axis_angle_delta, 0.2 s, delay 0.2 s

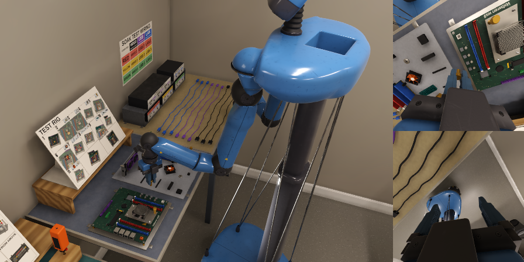R 360 -411 96, 0 0 -100, -29 -96 0, 94. L 402 390 99, 1 -1 -100, 36 93 -1, 13. Base. Camera -344 1247 1178, 42 -70 -58, -83 -55 5

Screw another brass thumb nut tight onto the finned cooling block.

right position: 0.0 0.0 0.0
left position: -0.6 10.9 1.1; rotation: 0.01 0.02 1.00 30.1; gripper: 0.0
base: 0.0 0.0 0.0
